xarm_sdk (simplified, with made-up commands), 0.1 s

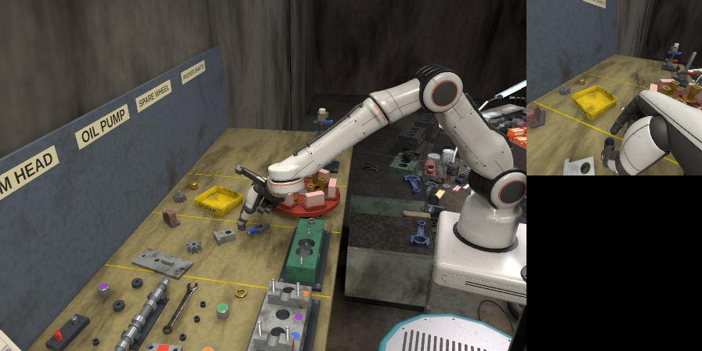R 748 201 51, 49 13 -86, 26 -97 0, 17, tips 22 39 176, 22 93 178, 9 62 104, -14 57 93, -30 55 84. Camera 247 1145 737, 37 -81 -46, -92 -39 -4
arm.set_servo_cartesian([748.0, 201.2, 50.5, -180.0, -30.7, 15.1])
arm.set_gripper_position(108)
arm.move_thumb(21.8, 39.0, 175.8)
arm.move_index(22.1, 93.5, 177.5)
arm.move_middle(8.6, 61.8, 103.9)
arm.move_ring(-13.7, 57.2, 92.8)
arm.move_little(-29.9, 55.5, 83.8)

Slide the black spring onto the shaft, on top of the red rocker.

arm.set_servo_cartesian([751.2, 200.0, 35.3, -180.0, -30.6, 15.1])
arm.set_gripper_position(77)
arm.move_thumb(21.8, 46.0, 174.8)
arm.move_index(22.1, 86.5, 176.6)
arm.move_middle(8.6, 61.8, 102.9)
arm.move_ring(-13.7, 57.2, 91.8)
arm.move_little(-29.9, 55.5, 82.8)
